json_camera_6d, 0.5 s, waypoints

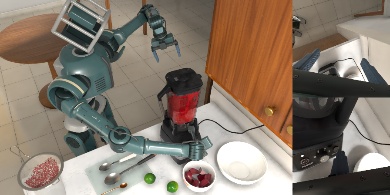R 253 216 1307, 28 3 96, 81 -54 -22, 0. L 117 -215 1501, 33 72 61, 94 -22 -25, 106. Base. Camera 1165, -3 -74 -67
{"right": {"position": [0.253, 0.216, 1.307], "rotation": [-0.508, -0.843, 0.174, 0.814, -0.537, -0.221], "gripper": 0.000}, "left": {"position": [0.117, -0.215, 1.501], "rotation": [0.049, -0.658, 0.751, 0.941, -0.221, -0.255], "gripper": 0.106}, "base": [0.000, 0.000, 0.000]}

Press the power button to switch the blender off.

{"right": {"position": [0.197, 0.240, 1.275], "rotation": [-0.510, -0.842, 0.177, 0.814, -0.539, -0.218], "gripper": 0.000}, "left": {"position": [0.116, -0.214, 1.500], "rotation": [0.049, -0.659, 0.751, 0.941, -0.221, -0.255], "gripper": 0.106}, "base": [0.000, 0.000, 0.000]}
